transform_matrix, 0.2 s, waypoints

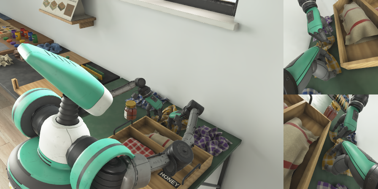R 666 -35 27, 4 -1 -100, 12 99 0, 22, tips 15 21 125, 15 72 126, 7 44 74, -10 40 66, -21 39 60. L 658 104 26, 0 0 -100, -34 94 0, 22, tips 15 -21 124, 15 -73 125, 6 -44 74, -10 -41 66, -22 -39 60. Base. Camera -243 -641 888, 62 59 -52, 70 -71 5
right matrix: -0.992 0.120 0.041 0.666 0.120 0.993 -0.007 -0.035 -0.041 -0.002 -0.999 0.027; gripper: 0.022; thumb: 0.015 0.021 0.125; index: 0.015 0.072 0.126; middle: 0.007 0.044 0.074; ring: -0.010 0.040 0.066; little: -0.021 0.039 0.060
left matrix: -0.939 -0.343 -0.002 0.658 -0.343 0.939 0.002 0.104 0.001 0.003 -1.000 0.026; gripper: 0.022; thumb: 0.015 -0.021 0.124; index: 0.015 -0.073 0.125; middle: 0.006 -0.044 0.074; ring: -0.010 -0.041 0.066; little: -0.022 -0.039 0.060
base: 0.000 0.000 0.000

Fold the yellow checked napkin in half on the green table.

right matrix: -0.995 0.094 0.041 0.666 0.094 0.996 -0.006 -0.035 -0.041 -0.002 -0.999 0.018; index: 0.015 0.073 0.125; little: -0.021 0.039 0.059
left matrix: -0.939 -0.343 0.000 0.659 -0.343 0.939 0.002 0.104 -0.001 0.002 -1.000 0.019; little: -0.021 -0.039 0.060
